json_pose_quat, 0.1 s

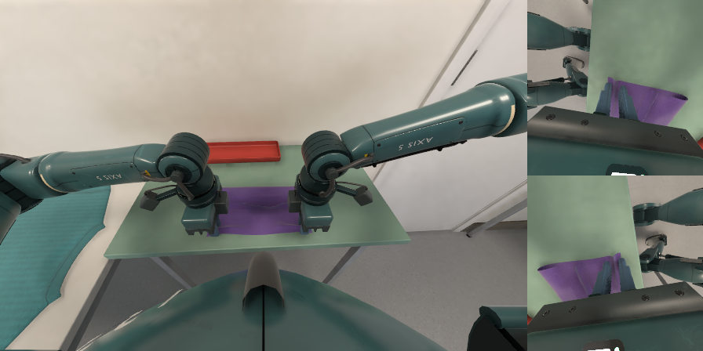R 322 -95 13, 0 -1 -100, -100 -2 0, 15. L 317 114 13, 1 -2 -100, 100 3 1, 14. Base. Head 0 45. Camera 109 0 389, 71 0 -70, 0 -100 0
{"right": {"position": [0.322, -0.095, 0.013], "rotation": [0.002, 0.714, -0.700, 0.005], "gripper": 0.015}, "left": {"position": [0.317, 0.114, 0.013], "rotation": [0.007, 0.698, 0.716, -0.003], "gripper": 0.014}, "base": [0.000, 0.000, 0.000], "head": [-0.001, 0.781]}

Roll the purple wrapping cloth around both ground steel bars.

{"right": {"position": [0.327, -0.096, 0.007], "rotation": [0.003, 0.714, -0.700, 0.004], "gripper": 0.009}, "left": {"position": [0.322, 0.114, 0.009], "rotation": [0.008, 0.697, 0.717, -0.003], "gripper": 0.008}}
